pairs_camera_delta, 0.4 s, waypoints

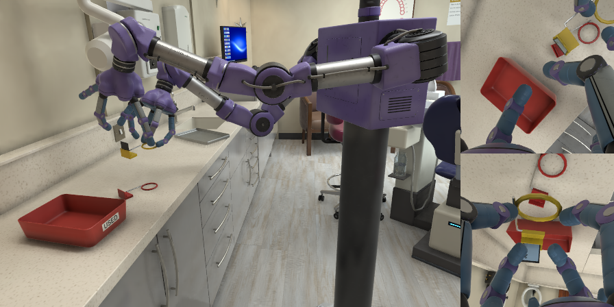R -296 -52 1132, -31 95 -8, 39 5 -92, 61, tips 0 -46 178, 44 7 177, 0 34 174, -33 0 174. L -354 -94 983, -32 79 52, 49 -33 80, 28, tips 0 24 179, 146 0 158, 0 -24 179, -146 0 158. Camera 471, -6 -95 -32

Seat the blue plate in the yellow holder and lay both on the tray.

R: position x=+18 y=-18 z=+141 rotation rx=-1.0 ry=+24.3 rz=+6.2 grip=-15 thumb thumb_x=+0 thumb_y=+7 thumb_z=-3 index index_x=-9 index_y=-8 index_z=-3 middle middle_x=+0 middle_y=+0 middle_z=+0 ring ring_x=-1 ring_y=+0 ring_z=+0 | L: position x=+0 y=-2 z=-1 rotation rx=+0.0 ry=+0.0 rz=+0.0 grip=+1 thumb thumb_x=+0 thumb_y=+1 thumb_z=+0 index index_x=+0 index_y=+0 index_z=+0 middle middle_x=+0 middle_y=+0 middle_z=+0 ring ring_x=+1 ring_y=+0 ring_z=+1
